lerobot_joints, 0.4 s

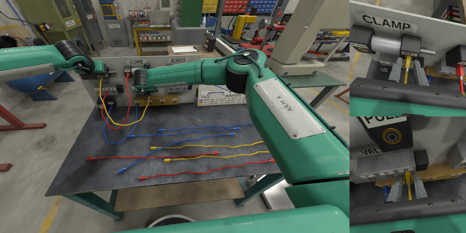R joints 102 2 -111 73 -119 63 -96, 776 78 959, 70 0 -71, 0 -100 1, 26. L joints 117 46 -116 92 -108 51 -125, 779 303 1063, 71 0 -70, 0 -100 0, 26. Torso joints 569. Base. Head -6 44. Camera 138 -6 1364, 71 -7 -70, -10 -100 0
{"right_j1.pos": 101.6, "right_j2.pos": 1.8, "right_j3.pos": -110.7, "right_j4.pos": 72.8, "right_j5.pos": -119.3, "right_j6.pos": 62.6, "right_j7.pos": -95.8, "right_grip.pos": 23, "left_j1.pos": 116.6, "left_j2.pos": 46.3, "left_j3.pos": -116.4, "left_j4.pos": 92.0, "left_j5.pos": -108.2, "left_j6.pos": 51.4, "left_j7.pos": -125.0, "left_grip.pos": 23, "t1.pos": 569.4, "forward.pos": 0.0, "left.pos": 0.0, "turn_left.pos": 0.0, "pan.pos": -5.7, "tilt.pos": 44.0}

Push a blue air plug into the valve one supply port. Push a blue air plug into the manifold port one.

{"right_j1.pos": 104.1, "right_j2.pos": 3.2, "right_j3.pos": -110.3, "right_j4.pos": 79.5, "right_j5.pos": -119.3, "right_j6.pos": 67.0, "right_j7.pos": -90.8, "right_grip.pos": 23, "left_j1.pos": 118.5, "left_j2.pos": 48.2, "left_j3.pos": -116.1, "left_j4.pos": 96.1, "left_j5.pos": -109.0, "left_j6.pos": 53.9, "left_j7.pos": -122.7, "left_grip.pos": 23, "t1.pos": 569.5, "forward.pos": 0.1, "left.pos": 0.0, "turn_left.pos": 0.0, "pan.pos": -5.7, "tilt.pos": 44.0}
